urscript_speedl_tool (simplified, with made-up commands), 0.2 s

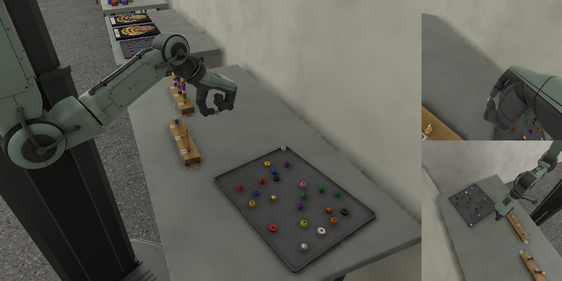R 7 457 727, 3 100 1, 89 -3 46, 3, tips 23 39 129, 24 69 131, 8 54 76, -14 52 67. Base. Camera 594, -2 61 79, 100 3 0

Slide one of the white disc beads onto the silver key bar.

speedl(in_tool([0.197, -0.102, -0.028, -0.03, -0.02, 0.17]), a=5)
rq_move(255)
set_thumb([0.000, 0.000, 0.000])
set_index([0.000, 0.000, 0.000])
set_middle([0.000, 0.000, 0.000])
set_ring([0.000, 0.000, 0.000])
set_base([0.000, 0.000, 0.00])
